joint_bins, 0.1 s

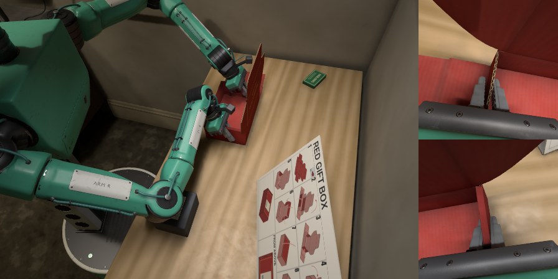R joints 59 3 -79 86 28 -98 91, 607 77 34, 48 -15 -86, -28 -96 1, 8. L joints 81 54 -107 97 53 -39 49, 684 300 24, 55 -15 -82, -26 -97 0, 12. Torso joints 611. Base. Camera 618 -582 905, -9 59 -80, 100 3 -8

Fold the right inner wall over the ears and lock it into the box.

128 128 128 128 128 128 128 0 129 129 128 129 129 127 128 59 128 128 128 128
